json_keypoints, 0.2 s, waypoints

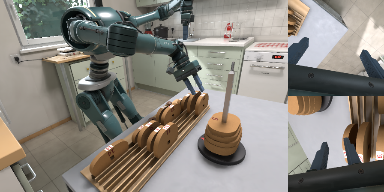R 538 -171 147, 50 -21 -84, -77 32 -55, 33. L 463 176 342, 0 0 -100, 0 100 0, 110. Base. Camera 517 -852 433, -29 86 -41, 96 28 -8
{"right": {"points": [477.8, -145.1, 248.0, 558.6, -179.2, 161.9, 517.8, -162.1, 133.1]}, "left": {"points": [462.9, 176.0, 462.3, 462.9, 241.0, 342.4, 462.9, 111.0, 342.3]}, "base": [0.0, 0.0, 0.000]}

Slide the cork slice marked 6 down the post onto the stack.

{"right": {"points": [484.0, -124.1, 257.6, 548.6, -152.0, 157.5, 508.4, -134.7, 138.2]}, "left": {"points": [462.9, 175.9, 462.6, 462.9, 240.9, 342.6, 462.9, 110.9, 342.6]}, "base": [-0.1, 0.0, 0.000]}
